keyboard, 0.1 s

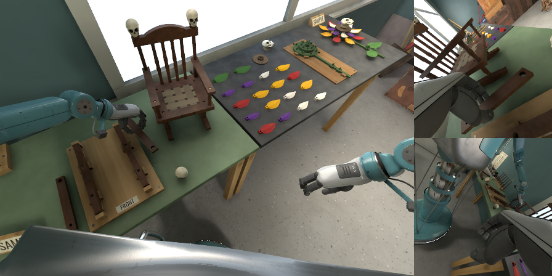R 302 523 171, -1 100 1, -100 -1 10, 35, tips 15 22 125, 24 72 126, 7 71 126. L -259 573 420, -1 100 2, -73 1 -69, 21, tips 15 -27 124, 23 -63 125, 6 -63 125. Base. Camera 1399, 0 84 55, 100 0 0

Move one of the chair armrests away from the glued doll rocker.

L> d5 r9 s16 q3 x15
